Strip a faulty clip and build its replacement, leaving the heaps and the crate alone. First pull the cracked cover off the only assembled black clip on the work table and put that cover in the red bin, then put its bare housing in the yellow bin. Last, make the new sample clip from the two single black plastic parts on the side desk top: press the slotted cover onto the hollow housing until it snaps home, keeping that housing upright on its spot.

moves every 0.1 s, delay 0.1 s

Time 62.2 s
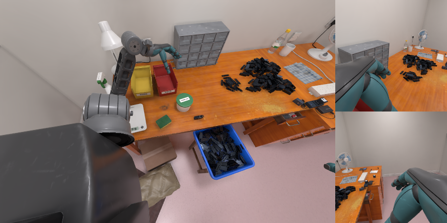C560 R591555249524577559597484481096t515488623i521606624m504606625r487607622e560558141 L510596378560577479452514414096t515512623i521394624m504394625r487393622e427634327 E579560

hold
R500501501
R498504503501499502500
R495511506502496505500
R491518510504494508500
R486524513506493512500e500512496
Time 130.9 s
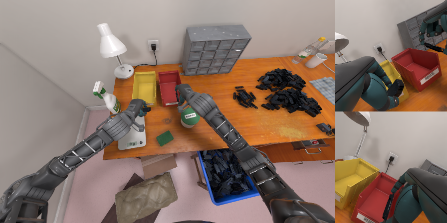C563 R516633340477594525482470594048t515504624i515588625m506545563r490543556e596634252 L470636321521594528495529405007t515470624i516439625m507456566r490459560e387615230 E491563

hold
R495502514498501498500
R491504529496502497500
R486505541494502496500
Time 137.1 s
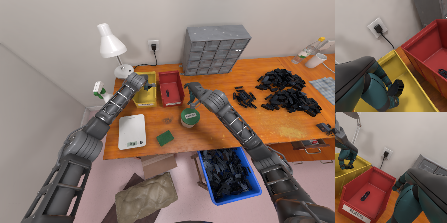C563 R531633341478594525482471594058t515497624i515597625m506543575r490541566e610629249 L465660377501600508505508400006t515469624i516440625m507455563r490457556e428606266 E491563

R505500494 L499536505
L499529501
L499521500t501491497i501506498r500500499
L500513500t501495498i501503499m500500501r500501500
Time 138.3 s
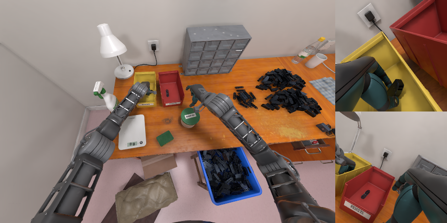C563 R533633339478594525482471594058t515497624i515597625m506543575r490541566e611628247 L464675378501600509505509401007t515469624i515439625m506456567r490458560e436608266 E491563

L500505500
L500506500
L500507500
L500506500
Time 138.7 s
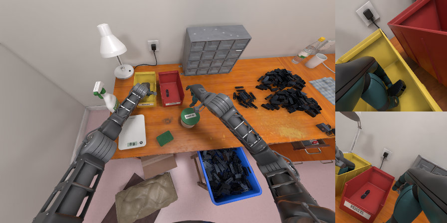C563 R533633339478594525482471594058t515497624i515597625m506543575r490541566e611628247 L465678378501600509505509401007t515469624i515438625m506456567r490458560e438608266 E491563

L500505500
L500500500t501495499i501505499m500501501
hold
hold
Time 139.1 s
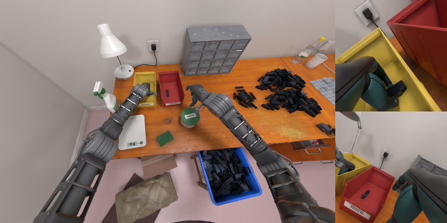C563 R533633339478594525482471594058t515497624i515597625m506543575r490541566e611628247 L465678378501600509505509401007t515469624i516438625m506456567r490458560e439608266 E491563

Lm500500499r500500499
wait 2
Lt501497499i500503499
Lt500499500i500501500
Lt500502500i500498500
Lt500504500i500496500
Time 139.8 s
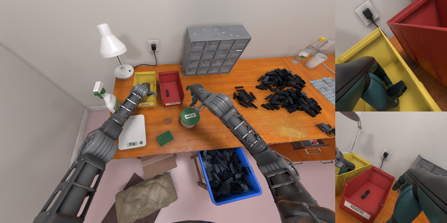C563 R533633339478594525482471594058t515497624i515597625m506543575r490541566e611628247 L465678378501600509505509401008t515470624i516438626m506456567r490458559e439608266 E491563

Lt500507500i500493500m500500501r500500501
Lt500518500i499483500m500501503r500501504
Lt500519500i499486500m500502504r500501505
Lt501518499m500500506r500501505
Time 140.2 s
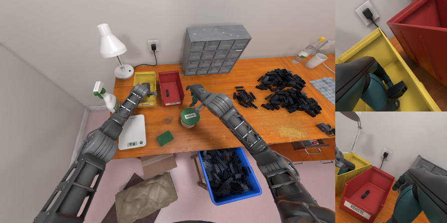C563 R533633339478594525482471594058t515497624i515597625m506543575r490541566e611628247 L465678378501600509505509401024t515481624i515425626m506457569r490459561e439608266 E491563

Lt501512499i500498500
hold
Lt500503500r500500501
Lt499500501
